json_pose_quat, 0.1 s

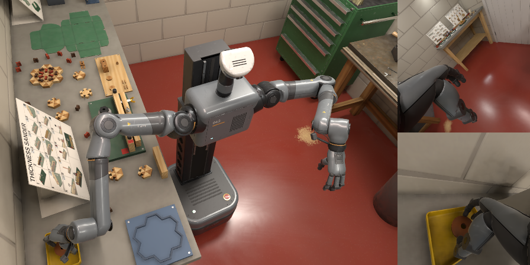R 280 -770 24, 11 -11 -99, -79 -62 -2, 32, tips 17 14 110, 27 80 111, 6 45 63, -14 43 56. L 496 249 160, 0 0 -100, -94 35 0, 76, tips 16 0 124, 28 -92 125, 6 -93 125, -17 -93 121. Base. Camera 776 -556 1230, -51 32 -80, 45 89 8
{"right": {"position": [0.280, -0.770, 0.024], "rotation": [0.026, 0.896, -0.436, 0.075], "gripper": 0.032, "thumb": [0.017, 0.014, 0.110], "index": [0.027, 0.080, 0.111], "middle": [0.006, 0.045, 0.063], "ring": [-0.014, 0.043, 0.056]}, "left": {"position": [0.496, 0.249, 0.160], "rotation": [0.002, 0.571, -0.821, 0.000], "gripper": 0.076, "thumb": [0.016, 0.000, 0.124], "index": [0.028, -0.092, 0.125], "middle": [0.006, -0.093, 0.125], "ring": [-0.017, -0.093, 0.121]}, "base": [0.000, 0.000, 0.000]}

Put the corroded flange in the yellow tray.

{"right": {"position": [0.280, -0.769, 0.018], "gripper": 0.017, "thumb": [0.022, 0.043, 0.101], "index": [0.025, 0.053, 0.099], "ring": [-0.013, 0.043, 0.056]}, "left": {"index": [0.028, -0.093, 0.125], "ring": [-0.017, -0.094, 0.121]}}
